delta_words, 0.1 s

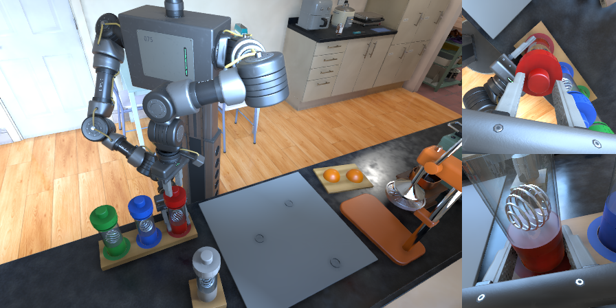R -142 793 545, 40 34 -85, -91 0 -42, 56. L -142 603 545, 0 100 0, -47 0 -88, 38. Base. Camera 835, 3 65 76, 100 -5 0

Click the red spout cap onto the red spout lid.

R right 0 close 10 L up 4
